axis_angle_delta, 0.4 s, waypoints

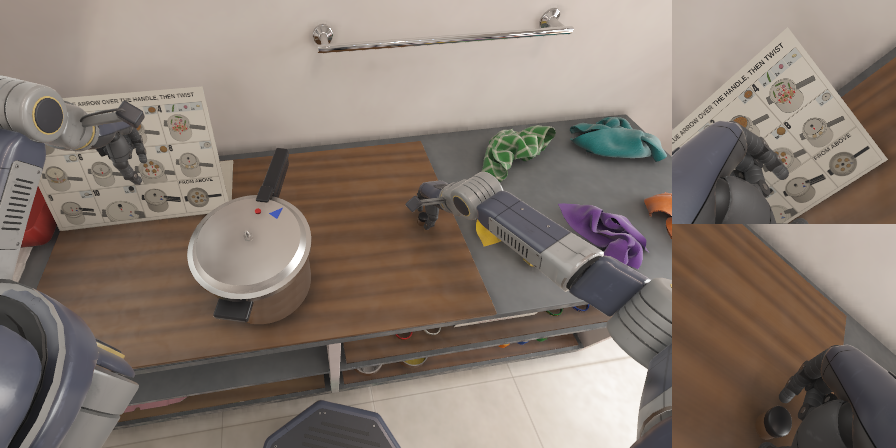R 628 -103 39, 0 0 -100, 94 34 0, 25, tips 15 20 125, 15 75 126, 6 44 74, -10 40 66, -21 39 60. L 463 465 256, 0 0 -100, -94 -34 0, 24, tips 15 -20 124, 15 -74 125, 6 -43 74, -10 -40 66, -21 -39 60. Base. Head 12 54. Camera 105 16 693, 57 12 -82, 20 -98 0

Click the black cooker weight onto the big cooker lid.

right position: 0.0 0.0 0.0; gripper: 1.6; thumb: 0.0 0.6 0.0; index: 0.0 -0.6 0.0; middle: 0.0 0.0 0.0; ring: 0.0 0.0 0.0; little: 0.0 0.0 0.0
left position: 0.0 0.0 0.0; gripper: 2.4; thumb: 0.0 0.0 0.0; index: 0.0 0.1 0.0; middle: 0.0 0.0 0.0; little: 0.0 0.0 0.0
base: 0.0 0.0 0.0
